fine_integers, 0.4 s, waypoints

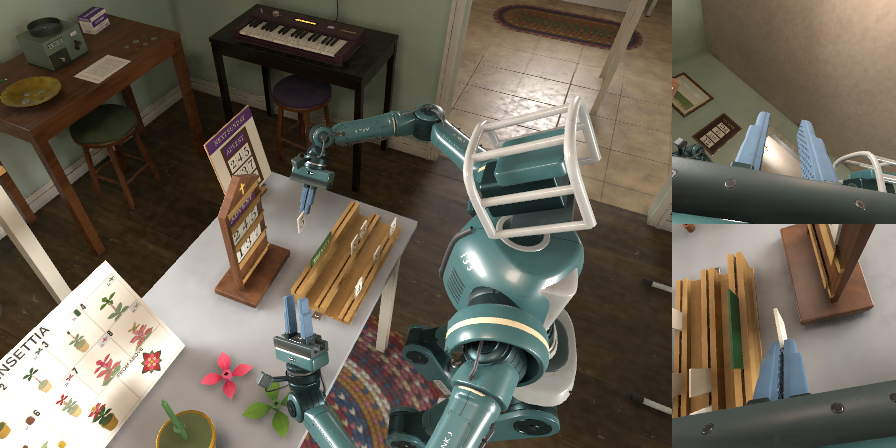R 555 -200 902, 8 59 -80, 99 -14 -1, 3. L 431 222 1086, 24 -58 78, -82 30 48, 30. Base. Camera 212 730 1893, 18 -66 -73, -97 -26 0
55531,-20021,90157,-20020,-17292,-6517,271,43083,22237,108594,7024,-1058,10535,3004,0,0,0

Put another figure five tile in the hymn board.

62392,-18196,87271,-20141,-17450,-6395,0,43071,22239,108574,7022,-1066,10531,3004,2,-1,0
